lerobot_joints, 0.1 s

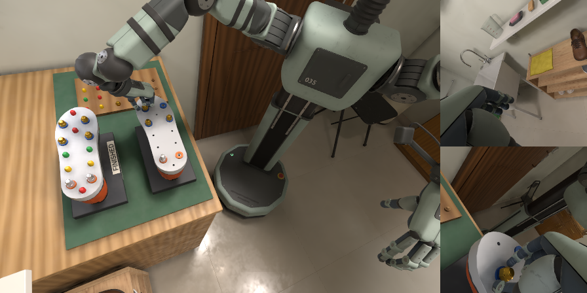R joints 128 29 -15 70 47 -88 139, 381 -478 190, 1 1 -100, -81 59 0, 14, tips 13 21 104, 13 58 105, 6 36 57, -8 35 50. L joints 150 21 49 97 56 -17 -17, 545 133 380, 0 0 -100, -100 0 0, 81, tips 13 10 103, 18 -89 104, 3 -89 105, -11 -90 102. Torso joints 811. Base. Camera 750 -158 737, -53 -8 -84, -38 91 15
{"right_j1.pos": 127.8, "right_j2.pos": 29.5, "right_j3.pos": -15.0, "right_j4.pos": 70.1, "right_j5.pos": 46.7, "right_j6.pos": -88.2, "right_j7.pos": 139.0, "right_grip.pos": 17, "right_thumb_x.pos": 13.4, "right_thumb_y.pos": 20.8, "right_thumb_z.pos": 104.2, "right_index_x.pos": 13.0, "right_index_y.pos": 57.6, "right_index_z.pos": 105.3, "right_middle_x.pos": 5.9, "right_middle_y.pos": 36.3, "right_middle_z.pos": 57.3, "right_ring_x.pos": -8.2, "right_ring_y.pos": 35.3, "right_ring_z.pos": 49.9, "left_j1.pos": 150.0, "left_j2.pos": 21.2, "left_j3.pos": 48.9, "left_j4.pos": 96.9, "left_j5.pos": 55.6, "left_j6.pos": -17.5, "left_j7.pos": -16.7, "left_grip.pos": 100, "left_thumb_x.pos": 12.6, "left_thumb_y.pos": 10.3, "left_thumb_z.pos": 103.3, "left_index_x.pos": 17.8, "left_index_y.pos": -89.0, "left_index_z.pos": 104.3, "left_middle_x.pos": 3.3, "left_middle_y.pos": -89.5, "left_middle_z.pos": 105.3, "left_ring_x.pos": -10.6, "left_ring_y.pos": -90.1, "left_ring_z.pos": 102.1, "t1.pos": 810.8, "forward.pos": 0.0, "left.pos": 0.0, "turn_left.pos": 0.0}

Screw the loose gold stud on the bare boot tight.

{"right_j1.pos": 128.3, "right_j2.pos": 19.7, "right_j3.pos": -21.0, "right_j4.pos": 78.4, "right_j5.pos": 38.4, "right_j6.pos": -79.9, "right_j7.pos": 124.5, "right_grip.pos": 18, "right_thumb_x.pos": 12.6, "right_thumb_y.pos": 20.3, "right_thumb_z.pos": 104.7, "right_index_x.pos": 13.0, "right_index_y.pos": 57.6, "right_index_z.pos": 105.3, "right_middle_x.pos": 4.8, "right_middle_y.pos": 36.9, "right_middle_z.pos": 61.7, "right_ring_x.pos": -8.2, "right_ring_y.pos": 34.4, "right_ring_z.pos": 54.3, "left_j1.pos": 150.1, "left_j2.pos": 21.3, "left_j3.pos": 49.0, "left_j4.pos": 97.1, "left_j5.pos": 55.6, "left_j6.pos": -17.5, "left_j7.pos": -16.7, "left_grip.pos": 100, "left_thumb_x.pos": 12.6, "left_thumb_y.pos": 10.3, "left_thumb_z.pos": 103.3, "left_index_x.pos": 17.8, "left_index_y.pos": -89.0, "left_index_z.pos": 104.3, "left_middle_x.pos": 3.3, "left_middle_y.pos": -89.5, "left_middle_z.pos": 105.3, "left_ring_x.pos": -10.6, "left_ring_y.pos": -90.1, "left_ring_z.pos": 102.1, "t1.pos": 810.8, "forward.pos": 0.0, "left.pos": 0.0, "turn_left.pos": 0.0}
